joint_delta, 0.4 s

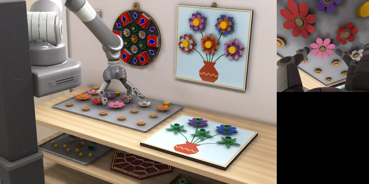R joints -48 69 -34 85 32 49 12, 608 235 842, -1 -7 -100, 88 -47 3, 84, tips 0 -55 176, 30 125 157, 0 53 178, -30 125 157. Torso joints 901. Base. Camera -680 -1134 1527, 69 65 -32, 69 -72 1

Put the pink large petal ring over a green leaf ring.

R505513506491505494503499t500501500i500501500m500500500r500500500 B500500500
